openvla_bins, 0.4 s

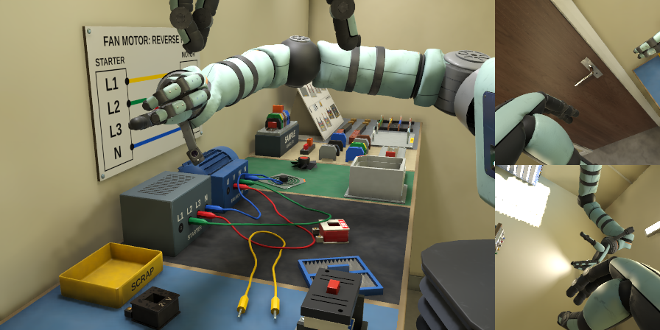R -101 -50 473, -51 40 -76, 68 -35 -64, 18, tips 13 24 105, 20 55 105, 5 54 105. L 15 -80 279, 1 96 27, 100 -1 2, 80, tips 13 6 104, 18 -86 105, 3 -86 105. Base. Camera 391, -1 -96 -27

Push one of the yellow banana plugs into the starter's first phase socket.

189 153 139 192 17 142 57 128 128 128 128 128 128 128 128 128 128 128 128 128 128 128 252 128 128 128 128 128 128 128 128 128 128 128 128
